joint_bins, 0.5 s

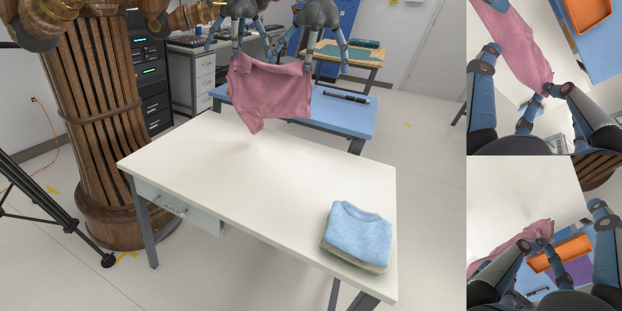R joints -1 116 -88 85 -64 94 158, 537 221 1053, 0 0 -100, -34 94 0, 0, tips 0 -8 180, 115 0 177, 0 11 180, -116 0 177. L joints 35 105 -78 70 101 -106 -34, 798 248 1052, 0 0 -100, -31 95 0, 0, tips 0 9 179, 115 0 177, 0 -10 180, -115 0 177. Torso joints 113. Base. Camera 1063 -553 1231, -45 69 -57, 81 58 6

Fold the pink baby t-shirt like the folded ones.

128 128 128 128 128 128 128 0 128 128 128 128 128 128 128 128 128 128 128 128 128 128 128 128 128 128 128 0 128 128 128 128 128 128 128 128 128 128 128 128 128 128 128 128
